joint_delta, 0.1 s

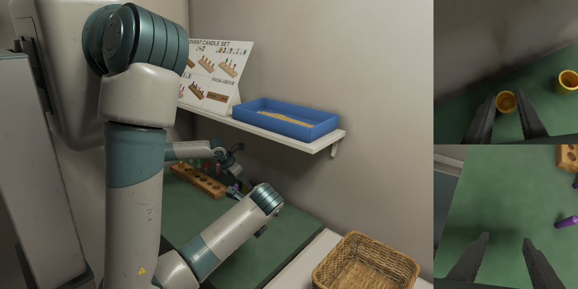R joints -20 8 11 124 40 -96 -92, 336 -214 97, 18 47 -87, 98 1 21, 59. L joints 20 7 -38 79 5 -58 21, 659 36 33, 54 -17 -82, -30 -95 0, 34. Torso joints 915. Base. Camera -149 -649 705, 61 68 -41, 74 -67 0

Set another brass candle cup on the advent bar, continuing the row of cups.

L499502501509501493500490 B500500500
